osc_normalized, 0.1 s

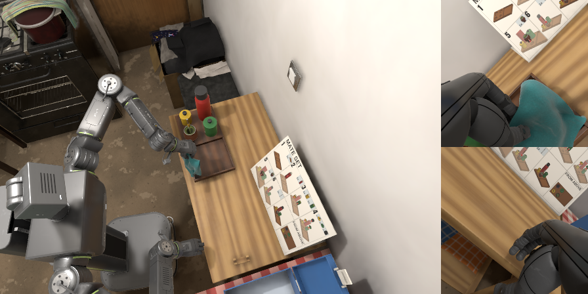R 419 -115 50, 1 0 -100, 99 13 1, 40, tips 13 13 104, 17 65 105, 4 66 105, -10 66 102, -23 67 92. L 462 249 161, 0 -1 -100, -100 -6 0, 0, tips 14 -25 103, 17 -38 104, 2 -38 106, -11 -38 102, -23 -40 92. Base. Camera 564 -289 1300, 3 44 -90, 99 -14 -4

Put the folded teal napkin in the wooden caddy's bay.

[0.000, 0.000, 0.000, 0.000, 0.000, 0.000, -0.01, 0.000, 0.000, 0.000, 0.000, 0.000, 0.000, 0.000, 0.000, 0.000, 0.000, 0.000, 0.000, 0.000, 0.000, 0.000, -0.012, 0.022, 0.002, 0.000, -0.006, 0.020, 1.00, 0.000, 0.000, 0.000, 0.000, 0.000, 0.000, 0.000, 0.000, 0.000, 0.000, 0.000, 0.000, 0.000, 0.000, 0.000, 0.000, 0.000, 0.000]
